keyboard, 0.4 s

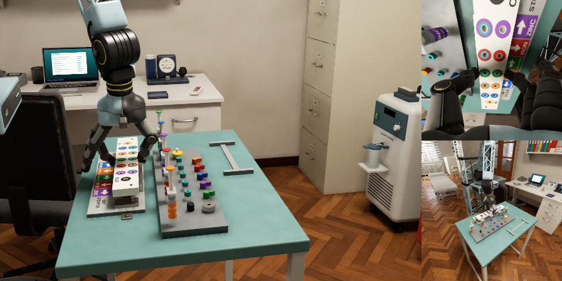R -218 402 1005, -2 99 15, -99 0 -17, 50, tips 0 -38 176, 30 99 175, 0 36 178, -30 99 175. Camera 466, 0 34 94, 100 1 0

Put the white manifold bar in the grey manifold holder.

> f10 x15
